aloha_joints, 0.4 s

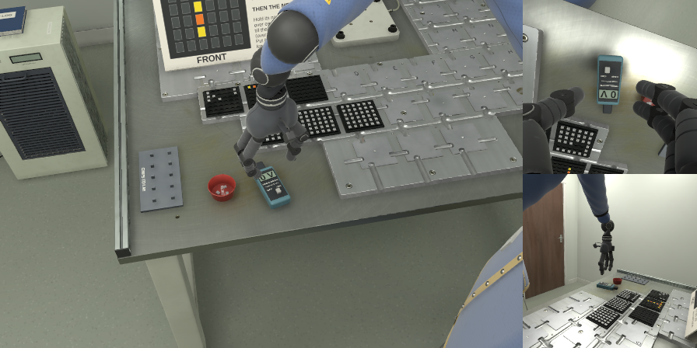R joints 128 21 -113 113 -68 30 122, 658 -2 121, 0 1 -100, 52 86 1, 67, tips 0 -45 176, 15 44 178, -15 44 178. Torso joints 509. Base. Camera 195 644 1046, 39 -50 -77, -82 -58 -3
[2.241, 0.362, -1.971, 1.970, -1.181, 0.515, 2.130, 0.44, 0.000, -0.045, 0.176, 0.015, 0.044, 0.178, -0.015, 0.044, 0.178, 0.509, 0.000, 0.000, 0.000]

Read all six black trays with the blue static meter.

[2.279, 0.360, -1.959, 1.945, -1.207, 0.571, 2.106, 0.44, 0.000, -0.046, 0.176, 0.015, 0.044, 0.178, -0.015, 0.044, 0.178, 0.509, 0.000, 0.000, 0.000]
